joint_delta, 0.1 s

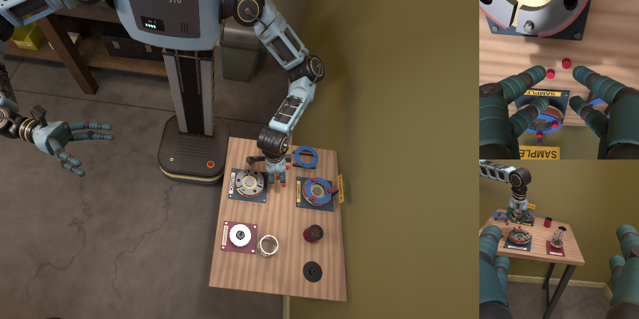R joints 75 59 -89 91 -3 49 151, 531 -101 307, 15 99 -7, 95 -12 30, 112, tips 19 -66 131, 19 66 131, -19 66 131, -19 -66 131. L joints 17 55 -23 104 42 -102 26, 431 410 79, -1 28 -96, -100 -6 -1, 26, tips 19 21 131, 19 -21 131, -19 -19 130, -19 19 130. Torso joints 763. Base. Camera 803 239 906, -44 4 -90, -10 99 9

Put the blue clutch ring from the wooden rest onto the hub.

R500499500499500500500500 L241664706537681647447501t500501500i500500500m500497500r500501501 B500500500
